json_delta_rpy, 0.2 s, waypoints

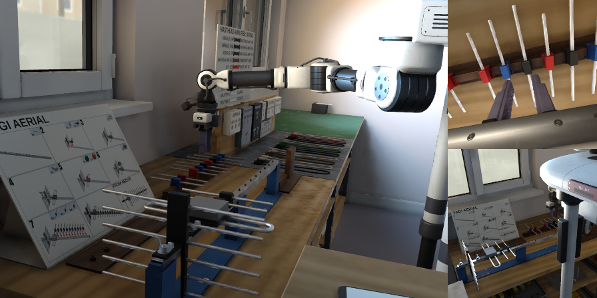R 805 -251 103, -1 1 -100, 1 -100 -1, 29. Base. Camera 282 1065 410, 32 -92 -21, -94 -34 6

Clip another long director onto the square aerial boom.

{"arm": {"position": {"x": 6.4, "y": -9.3, "z": -13.0}, "rotation": {"roll": -0.6, "pitch": -0.1, "yaw": 0.1}}, "base": {"forward": -0.7, "left": 0.2, "turn_left": 0.0}}
